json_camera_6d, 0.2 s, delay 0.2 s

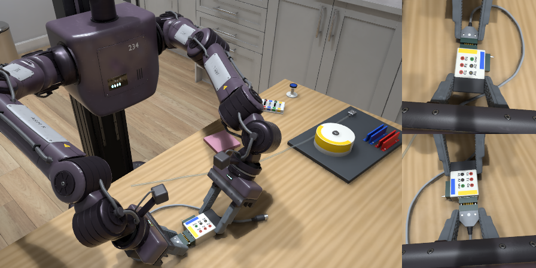R -51 221 745, 54 38 75, 57 49 -66, 32. L 25 183 789, -47 85 23, -56 -49 66, 49. Camera 646, 0 -80 -60
{"right": {"position": [-0.051, 0.221, 0.745], "rotation": [0.622, -0.782, -0.044, 0.572, 0.491, -0.657], "gripper": 0.032}, "left": {"position": [0.025, 0.183, 0.789], "rotation": [-0.679, -0.179, -0.712, -0.564, -0.495, 0.661], "gripper": 0.049}}

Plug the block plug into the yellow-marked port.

{"right": {"position": [-0.039, 0.216, 0.752], "rotation": [0.602, -0.798, -0.043, 0.592, 0.481, -0.646], "gripper": 0.000}, "left": {"position": [0.014, 0.186, 0.788], "rotation": [-0.683, -0.202, -0.702, -0.541, -0.507, 0.672], "gripper": 0.039}}
